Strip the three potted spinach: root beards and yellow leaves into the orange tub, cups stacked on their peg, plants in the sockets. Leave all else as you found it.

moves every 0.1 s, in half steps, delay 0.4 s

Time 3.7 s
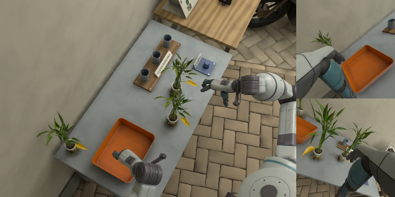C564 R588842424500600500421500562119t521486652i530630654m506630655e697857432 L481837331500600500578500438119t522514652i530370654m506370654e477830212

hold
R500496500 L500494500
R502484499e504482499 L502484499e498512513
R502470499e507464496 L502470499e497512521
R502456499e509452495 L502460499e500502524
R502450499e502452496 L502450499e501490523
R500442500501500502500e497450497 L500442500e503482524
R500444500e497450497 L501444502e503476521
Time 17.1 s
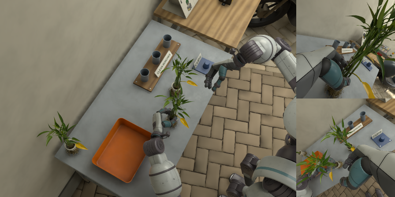C564 R579821428459555427463563568033t521532653i530584655m506585654e686844500 L535873408573548548555500416020t521462652i534421655m509423654e552879259

R442512444479526503500 L476452418508490489500
R440512445480526501500 L469454404509488487500
R442512450480524501500 L464458402510486484500
R442514455480524501500 L457462403510484484500
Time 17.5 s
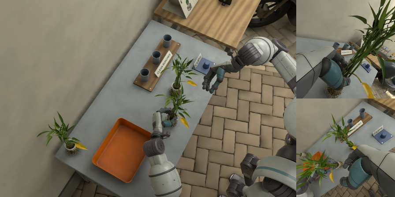C564 R574821424454550427467567566033t521532653i530584655m506585654e681846498 L534866405573547549556500417020t520463652i534422655m509423654e551877256

R441516455482526500500 L451466408509482482500
R434514456481526498500 L442468413509480478500
R429514454479528499500 L433470421510478475500
R424516453479530497500 L422474440507474474500
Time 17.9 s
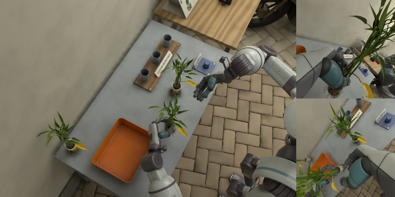C564 R560824412440538430479577560033t521532653i530584655m506585654e663854491 L527855385572537559564500423020t520463652i534422655m509423654e560870235

R420516454480532496500 L416478461504472476500e506476475
R417514458480532496500 L411482485500470478500e486464485
R417512458482532495500 L410486506498470479500
R416508460482532495500 L407492527493468481500t506471490i497516494
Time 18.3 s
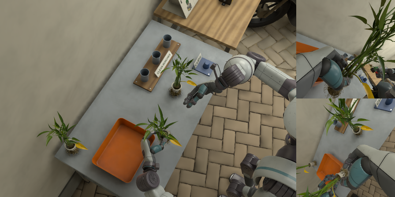C564 R548826404429531436489584553033t521532653i530584655m506585654e651858484 L516848370567524570573495432020t520463652i534422655m509423654e566868227

R417504462484532494500 L406498541489468483500
R418502464484530494500e425474452 L407500552487466486500
R416500465486530494500e430442474 L411506554484466490500
R415496468486532494500e431410491 L413508549481466494500
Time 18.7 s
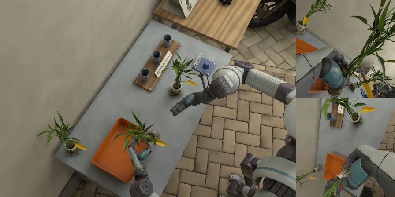C564 R530829396417525450502591542033t521532653i530584655m506585654e634862471 L498844366555513583583483447020t520463652i534422655m509423654e564862224

R414492469486532494500e430392494 L414512537479468497500
R422490471488528493500e437392493 L424512517479472499500
R433488477492524493500e448404490 L437514499482476500500
R453488485493518495500e461434483 L456510488486482503500
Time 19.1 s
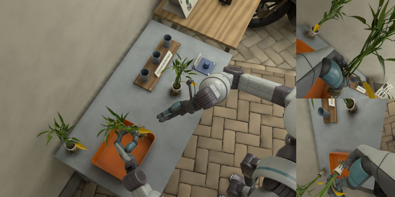C564 R513830389409524466514595529033t521532653i530584655m506585654e618857461 L478844376537515592590470468020t521463652i533422655m509423654e552852229

R469488491496512497500 L474506484490488503500
L490504489
R496496500 L496500497498496501500
hold
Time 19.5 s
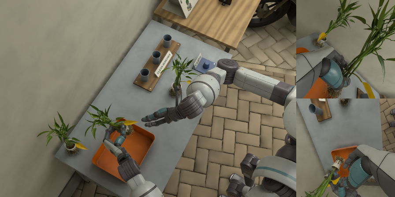C564 R496829384405526484523596517033t521532653i530584655m506585654e605837459 L462848380520526594593465490020t521463652i533422655m509423654e544849236

hold
hold
hold
R482504500498502501500
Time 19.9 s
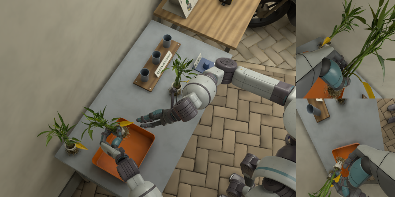C564 R492827383404527489526596515033t521532653i530584655m506585654e601832456 L458849377515530594594466496020t521463652i533422655m509423654e544848236

R465508501
R446512499498502501500
R437514499499504503500
R437514497
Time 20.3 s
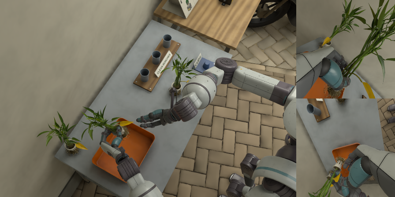C564 R492827383404527488525596514033t521532653i530584655m506585654e601832456 L458849378514531594594466497020t521463652i533422655m509423654e544848236

R442510495t500503500i500498500m500499500
R454506496t500506500i500495500m500496500
R467504496i500495500
R484502499t500505500i500495500m500496500
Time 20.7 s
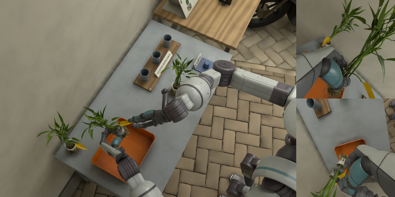C564 R480830383404526490525596513033t521532653i530584655m506585654e598832452 L458849378514531594594466497020t521463652i533422655m509423654e544848236

Rt500504500i500495500m500496500
Rt500504500i500495500m500496500
Rt500504500i500494500m500496500
Rt500505500i500494500m500496500
